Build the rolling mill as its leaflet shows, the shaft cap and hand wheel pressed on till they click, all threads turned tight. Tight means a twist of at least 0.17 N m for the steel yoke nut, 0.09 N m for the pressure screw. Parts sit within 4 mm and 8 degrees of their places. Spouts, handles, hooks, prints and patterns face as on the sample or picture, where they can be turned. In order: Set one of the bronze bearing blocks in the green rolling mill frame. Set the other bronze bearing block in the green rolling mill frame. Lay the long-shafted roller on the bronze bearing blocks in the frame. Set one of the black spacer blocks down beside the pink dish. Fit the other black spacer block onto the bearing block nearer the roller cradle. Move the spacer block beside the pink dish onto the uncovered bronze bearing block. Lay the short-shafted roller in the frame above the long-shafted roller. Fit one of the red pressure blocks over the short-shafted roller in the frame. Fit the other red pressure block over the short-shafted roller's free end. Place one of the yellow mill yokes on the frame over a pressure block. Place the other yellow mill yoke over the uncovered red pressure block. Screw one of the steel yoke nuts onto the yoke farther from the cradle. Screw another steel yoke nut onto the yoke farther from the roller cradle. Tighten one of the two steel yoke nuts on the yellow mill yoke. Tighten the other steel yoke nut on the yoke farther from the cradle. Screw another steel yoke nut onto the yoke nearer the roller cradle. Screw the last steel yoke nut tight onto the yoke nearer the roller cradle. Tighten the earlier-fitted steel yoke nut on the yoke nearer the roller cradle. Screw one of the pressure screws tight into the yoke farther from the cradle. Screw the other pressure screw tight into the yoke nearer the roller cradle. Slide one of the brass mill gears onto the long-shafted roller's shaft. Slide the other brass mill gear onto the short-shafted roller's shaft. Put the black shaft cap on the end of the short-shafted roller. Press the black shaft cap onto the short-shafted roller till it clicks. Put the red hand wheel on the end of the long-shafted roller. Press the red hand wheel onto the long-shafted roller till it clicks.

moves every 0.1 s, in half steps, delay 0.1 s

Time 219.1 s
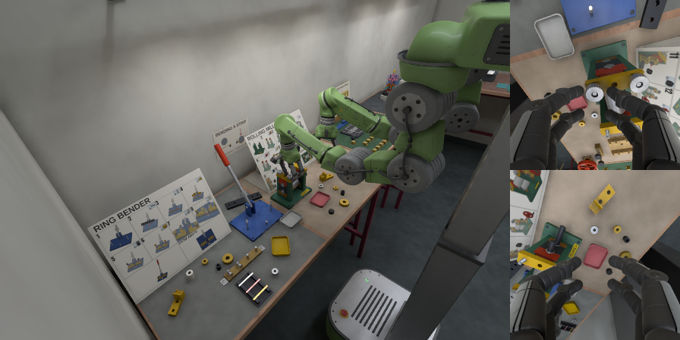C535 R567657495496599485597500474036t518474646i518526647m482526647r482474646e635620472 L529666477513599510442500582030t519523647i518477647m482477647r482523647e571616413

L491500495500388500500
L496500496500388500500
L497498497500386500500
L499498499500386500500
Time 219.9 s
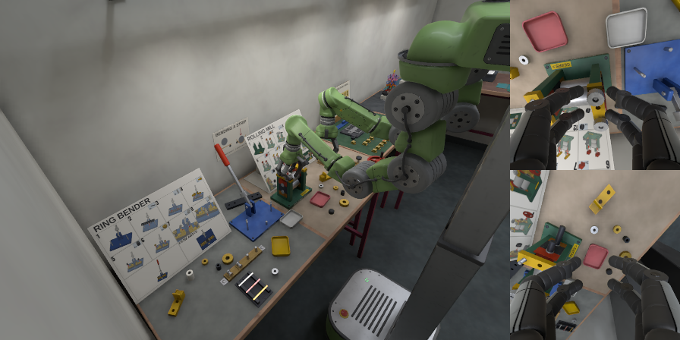C535 R567657495496599485597500474036t518474646i518526647m482526647r482474646e635620472 L525666476490599513424501435030t519523647i518477647m482477647r482523647e576625409

L500498494500388500500
L500498494500388500500
L501498496500388500500
L500498494499396499500
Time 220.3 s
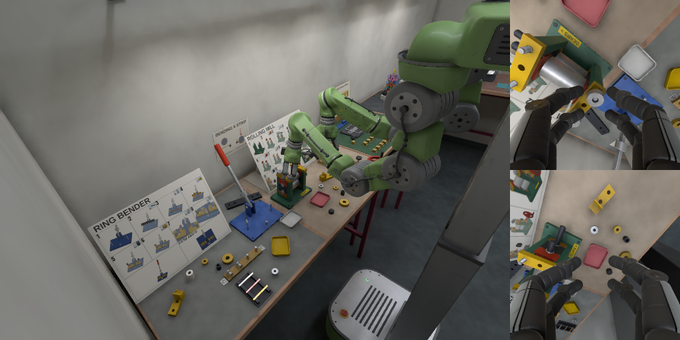C535 R567657495496599485597500474036t518474646i518526647m482526647r482474646e635620472 L524666475484599501497501400030t519523647i518477647m482477647r482523647e575626412

L498498493499410499500
L493500490500446500500
L490500490
L494498492500498500500
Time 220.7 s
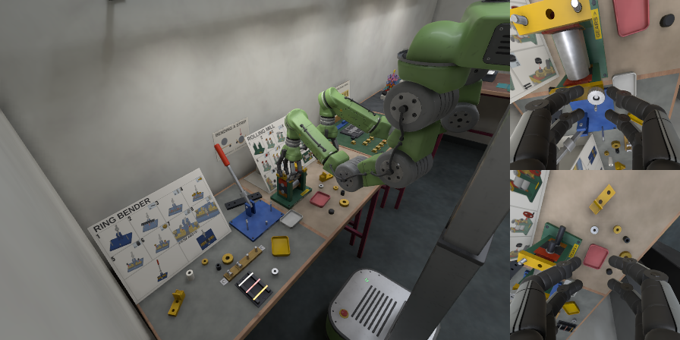C535 R567657495496599485597500474036t518474646i518526647m482526647r482474646e635620472 L523666473487599491556500417030t519523647i518477647m482477647r482523647e572625417

hold
hold
L501500499
hold
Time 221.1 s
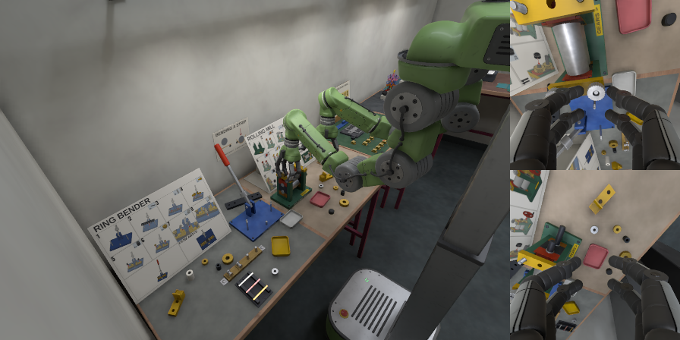C535 R567657495496599485597500474036t518474646i518526647m482526647r482474646e635620472 L522666472487599491557500418030t519523647i518477647m482477647r482523647e572625416

hold
Lt500494500i500506500m500507500r500495500
Lt500489500i500512500m500511500r500489500
Lt500491497i500513496m500513496r500487496
Lt500480490i500527486m500527486r500473487
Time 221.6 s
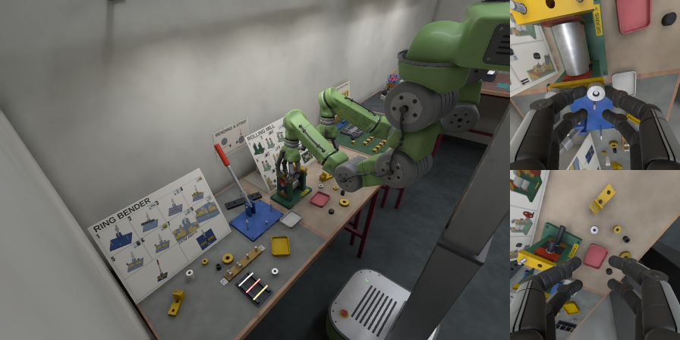C535 R567657495496599485597500474036t518474646i518526647m482526647r482474646e635620472 L522666472487599491557500417020t519518648i518483647m482484647r482516647e572625416

Lt500469481i500541471m500538473r500463474
L500498500501504501500t500468480i500544469m500532475r500468476
L500496503501532501500t500465479i500545468m500533476r500467477
L497496506501564501500
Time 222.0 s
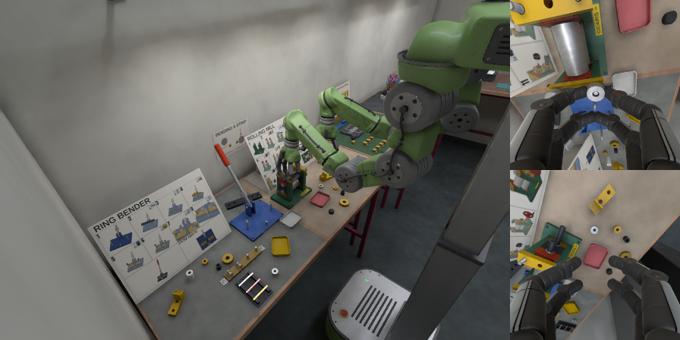C535 R567657495496599485597500474036t518474646i518526647m482526647r482474646e635620472 L522667472487599492553500415017t519517646i518484645m482496641r482505640e572626416

L498496511500586500500t500466480i500546468
L499496513500596500500
L502496513500600500500
L505496513501600501500
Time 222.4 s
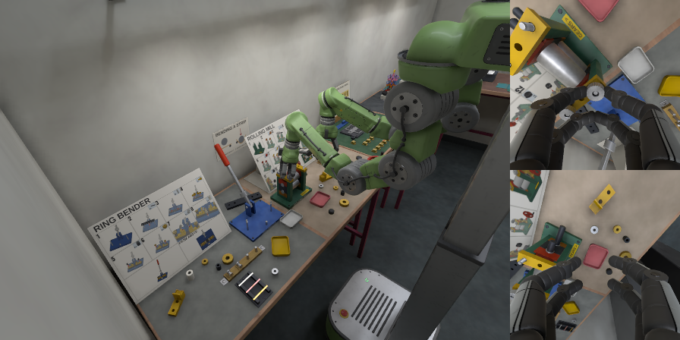C535 R567657495496599485597500474036t518474646i518526647m482526647r482474646e635620472 L522667475484599501492500400017t519516646i518484646m482496641r482505641e574626414

L506496511501600501500
L507496510500600500500
L510498510500600500500
L512498508500602500500
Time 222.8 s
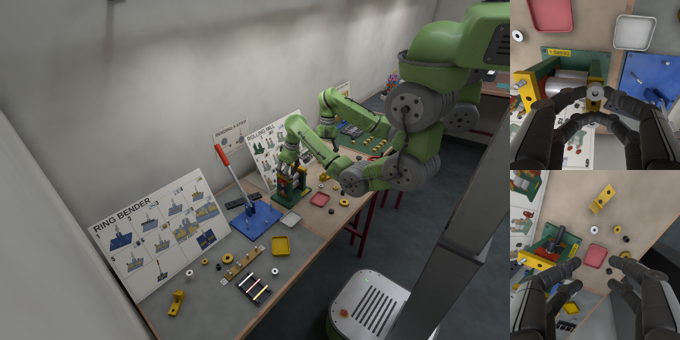C535 R567657495496599485597500474036t518474646i518526647m482526647r482474646e635620472 L523667478489599512427500431017t519516645i518484646m482496641r482505641e574626411

L513496504500602500500
L514496502500600500500
L514498499500600500500
L514498497500600500500
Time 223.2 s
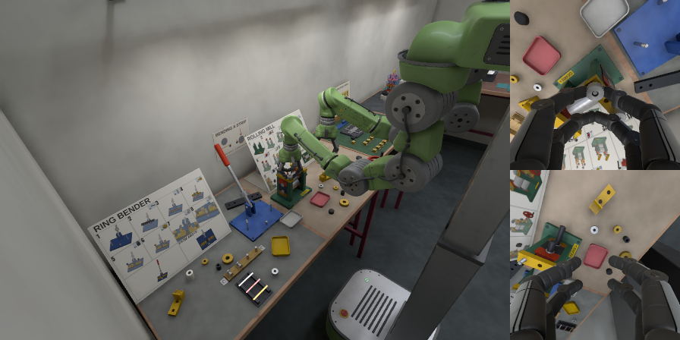C535 R567657495496599485597500474036t518474646i518526647m482526647r482474646e635620472 L526667479500599516400500499017t519516645i518484646m482496641r482505641e573624411

L513496495500602500500
L512498492500600500500
L511498491501594501500
L508498491500580503500
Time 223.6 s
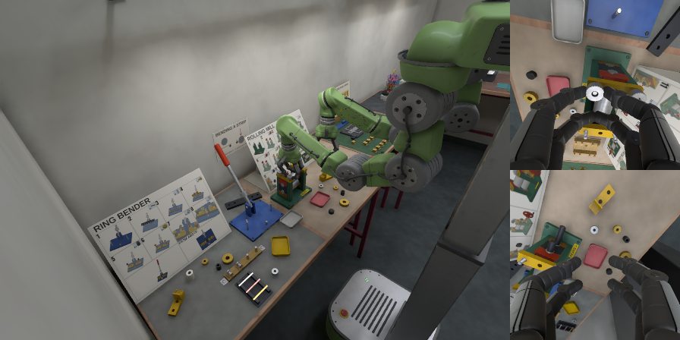C535 R567657495496599485597500474036t518474646i518526647m482526647r482474646e635620472 L529667478511599513425500566017t519516645i518483646m482496641r482505641e571620412

L505498494499548501500
L503496497500518500500
hold
L500498500i501547466r500468476
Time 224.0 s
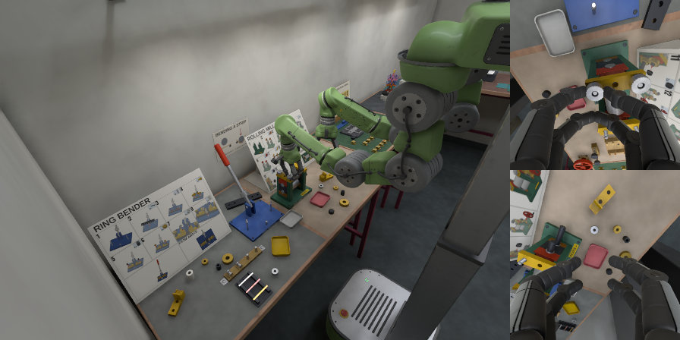C535 R567657495496599485597500474036t518474646i518526647m482526647r482474646e635620472 L530667477514599509447500585017t519516645i518483646m482496641r482505641e570618413

hold
L501498499499506501500
L501498496499534501500
L503498491499566501500
L502498489501584501500
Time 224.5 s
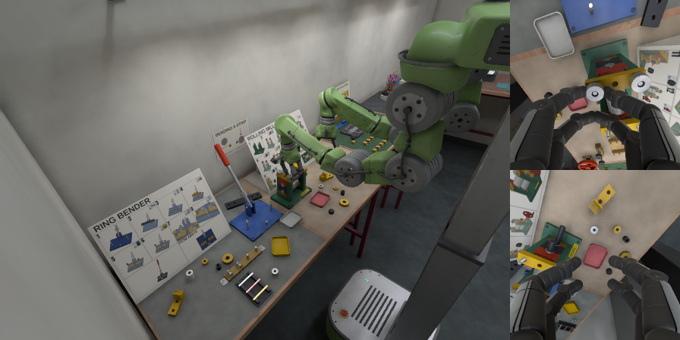C535 R567657495496599485597500474036t518474646i518526647m482526647r482474646e635620472 L530667477515599507456500590017t519516645i518483646m482496641r482505641e570617414

L502498489501580501500
L501498493500552500500
hold
hold
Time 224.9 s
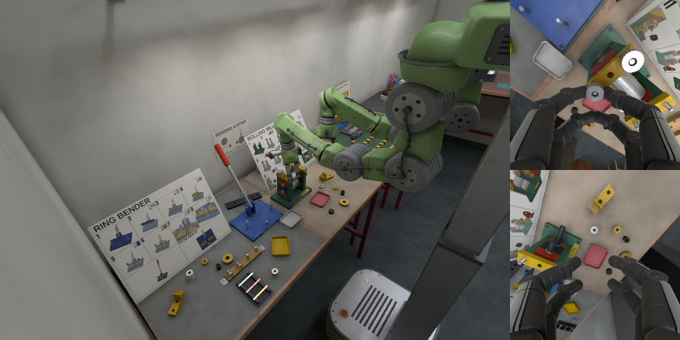C535 R567657495496599485597500474036t518474646i518526647m482526647r482474646e635620472 L530667475516599500506500600017t519516645i518483646m482496641r482505641e569613415

hold
L500498497500520503500
L500498494501538501500
L498498493501546501500
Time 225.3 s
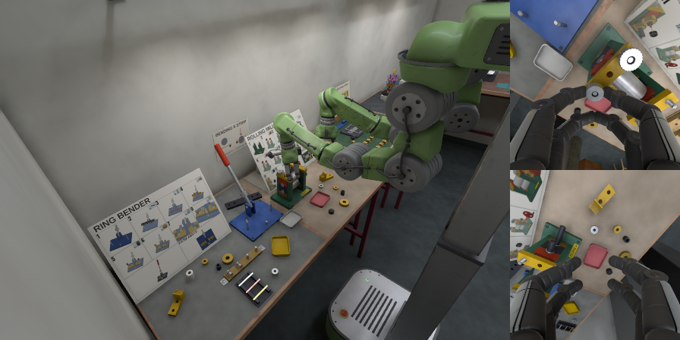C535 R567657495496599485597500474036t518474646i518526647m482526647r482474646e635620472 L530667474516599498512500599017t519516645i518483646m482496641r482505641e569612416

L497496494500542500500
L498498496499528501500t499467481i501547466
Li501547466
Li501547466
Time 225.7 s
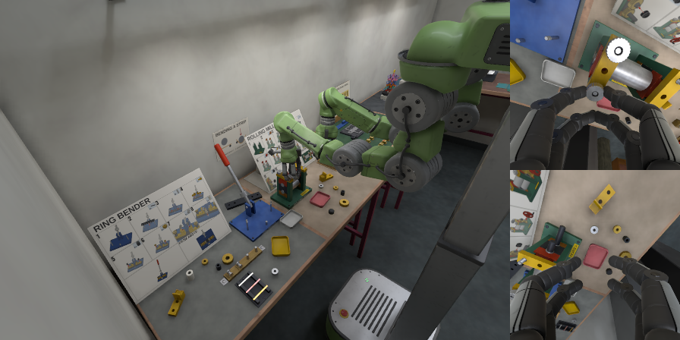C535 R567657495496599485597500474036t518474646i518526647m482526647r482474646e635620472 L530667473515599494539500592017t519516645i518483646m482496641r482505641e569610417

Li501547466
L500496500500504500500i501547466
L500496497500520500500i501547466
L498498496501536501500i501547466
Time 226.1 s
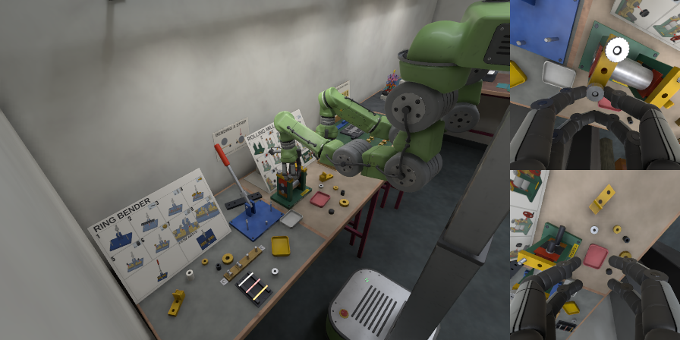C535 R567657495496599485597500474036t518474646i518526647m482526647r482474646e635620472 L530667473515599493541500591017t519516646i518483646m482496641r482505641e569609417

L498498496501530501500i501547466
Li502547466
Li502547466
Li502547466
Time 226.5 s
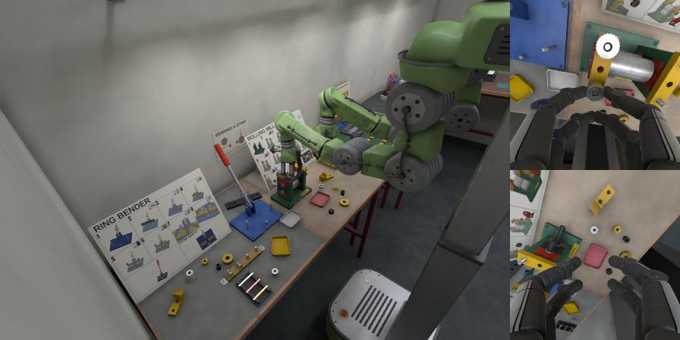C535 R567657495496599485597500474036t518474646i518526647m482526647r482474646e635620472 L530667472514599492556499583017t519516646i518483646m482496641r482505641e569608417

Lt499474487i501538477m500526483r500474483
Lt500491497i501515495m500510496r500490496
Lt500501500i500500501m500500501r500500501
Lt500501500i500499500m500499500r500501500
Lt500501499i500499499m500499499r500501499
Lt500501500i500499499m500499499r500501499
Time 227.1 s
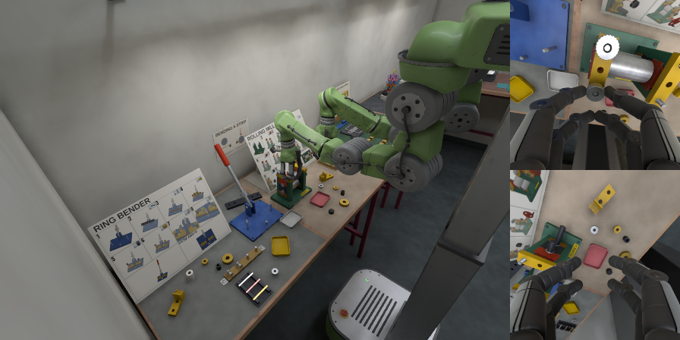C535 R567657495496599485597500474036t518474646i518526647m482526647r482474646e635620472 L529667472513599492556500583022t519519646i518481647m482493643r482507643e569608417

Lt500505500i500495500m500493501r500508501
Lt499507501i500494500m500488503r500512503
Lt499505500i500496500m500487503r500513503
Lt500501500m500489503r500510503
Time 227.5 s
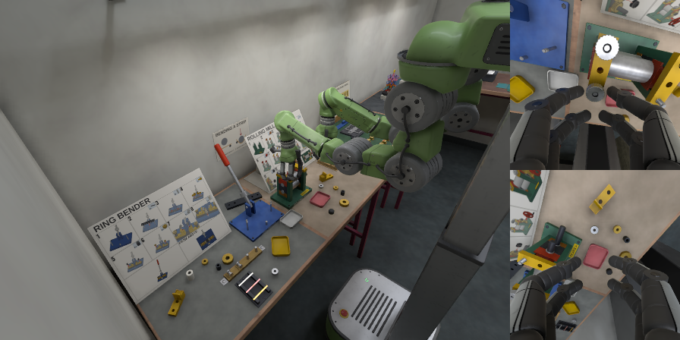C535 R567657495496599485597500474036t518474646i518526647m482526647r482474646e635620472 L529667472513599492556500583032t519524646i518476647m482485644r482515644e569608417

L501496499r500506502
L501480499m500496501r500504501
L501466501500496500500
L500472506500476500500
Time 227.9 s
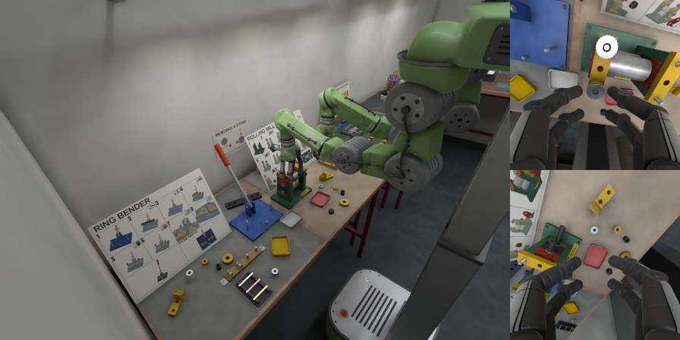C535 R567657495496599485597500474036t518474646i518526647m482526647r482474646e635620472 L529664473513599492556500583033t519524646i518476647m482477646r482523646e569607417

L499486510500452500500
L494494519500420500500
L488498527500396500500
L486500530500386500500
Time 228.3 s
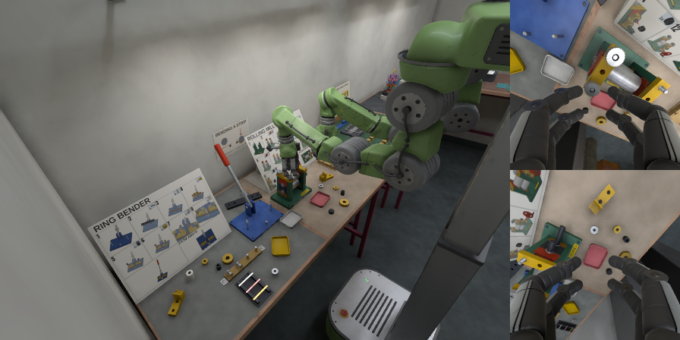C535 R567657495496599485597500474036t518474646i518526647m482526647r482474646e635620472 L528661476516599498515500599033t519524646i518476647m482476646r482524646e567608418

L483498528500384500500
L480496528501384499500
L478498526501384499500
L475498524500384500500
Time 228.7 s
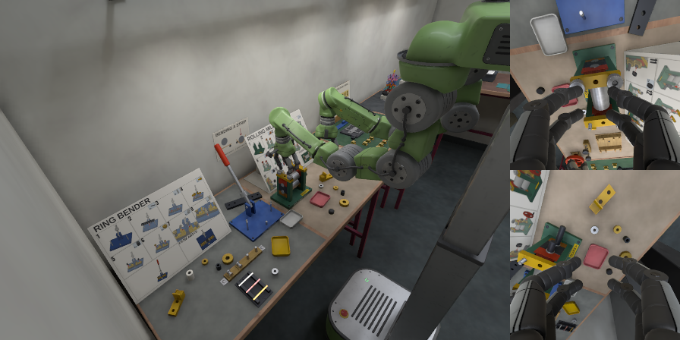C535 R567657495496599485597500474036t518474646i518526647m482526647r482474646e635620472 L524661483513599511436500577033t519524646i518476647m482476646r482524646e565615419

L472498521500382500500
L471498519500382500500
L472500515500386500500
L476498511500406500500
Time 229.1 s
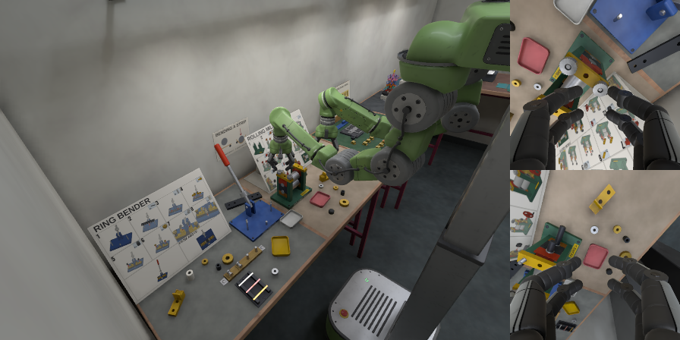C535 R567657495496599485597500474036t518474646i518526647m482526647r482474646e635620472 L517661488501599516400501502033t519524646i518475647m482476646r482524646e565620420

L485500505501432501500
L493508502501464501500
L500520500500488500500
L501520499
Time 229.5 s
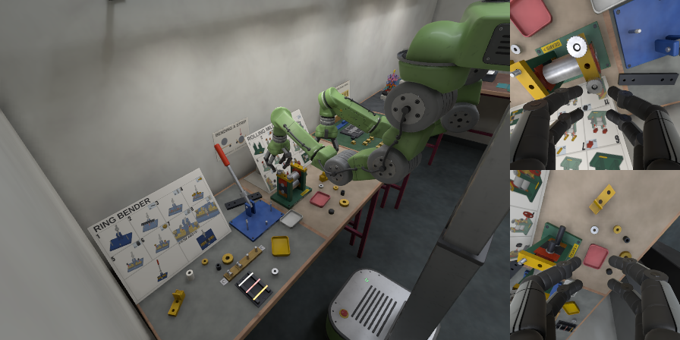C535 R567657495496599485597500474036t518474646i518526647m482526647r482474646e635620472 L514663489494599515408500461033t519524646i518475647m482476646r482524646e564622421

L501518499
L501510499
L501506499
hold
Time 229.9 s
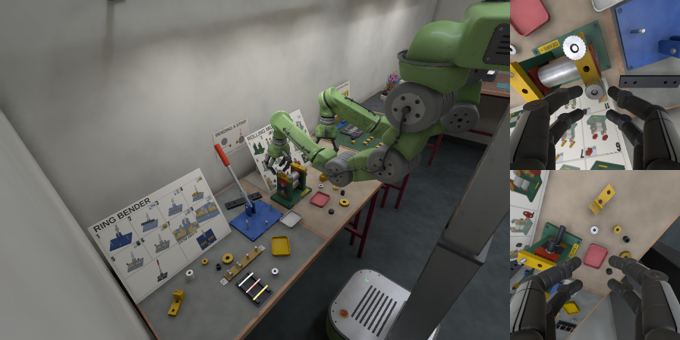C535 R567657495496599485597500474036t518474646i518526647m482526647r482474646e635620472 L514666489494599515408500461033t519524646i518475647m482476646r482524646e565623421

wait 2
L504496498t499495500i500505500m500505500r500495500
L504496501499500501500t499490500i500511500m500511500r500490500
Lt500489500i500512500m500511500r500489500
L503498500t500497499i500506498m500505498r500495498
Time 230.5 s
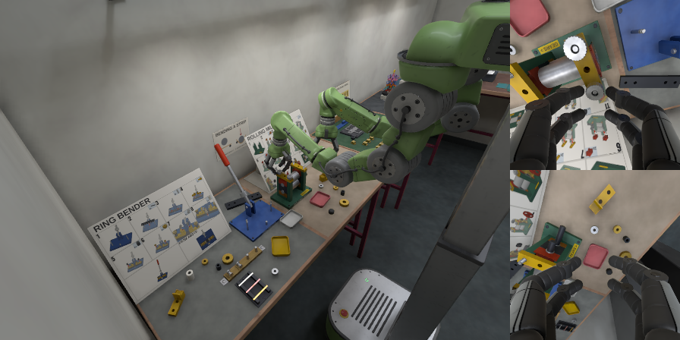C535 R567657495496599485597500474036t518474646i518526647m482526647r482474646e635620472 L514666489494599515408500461024t518519646i518480647m482480646r482520646e565623421

Lt500485493i500523489m500520490r500480490
L504500498500504500500t500472484i500539475m500534478r500466478
L506498500500530500500t500467479i500545468m500537473r500463473
L510498501500560500500i500544469m500531477r500469478
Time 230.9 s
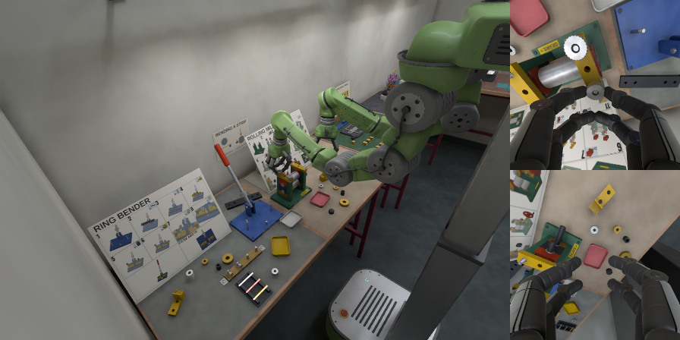C535 R567657495496599485597500474036t518474646i518526647m482526647r482474646e635620472 L514667489494599514408500462018t518517646i518483646m482495641r482506641e565623421

L514498499500582500500t500466480i500546469m500532477r500468478
L515496498500590500500i500546468
L514496497500586500500
L513496495500574500500
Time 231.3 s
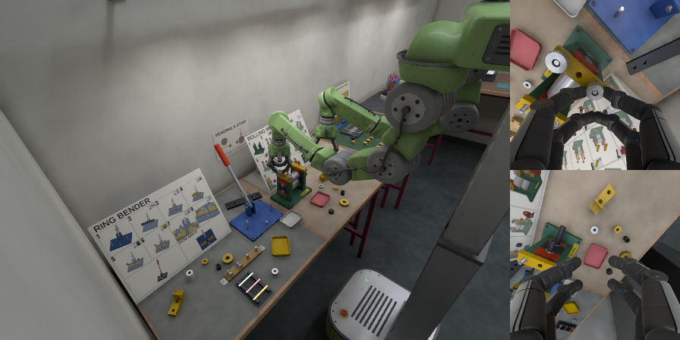C535 R567657495496599485597500474036t518474646i518526647m482526647r482474646e635620472 L516667489502599516401500515017t518516645i518483646m482495641r482505641e564621422

L507498496500546500500
hold
hold
hold
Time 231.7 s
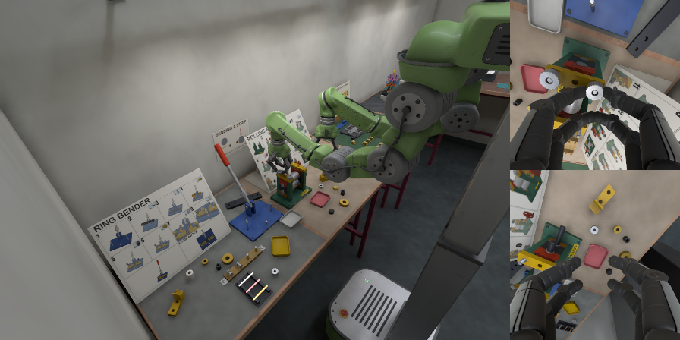C535 R567657495496599485597500474036t518474646i518526647m482526647r482474646e635620472 L518667489508599514413500548016t519516645i518483646m482495641r482505641e562619422

L504496496500524500500
L507496496500548500500
Re499502501 L508498494500556500500e493478507
L507496493501552501500
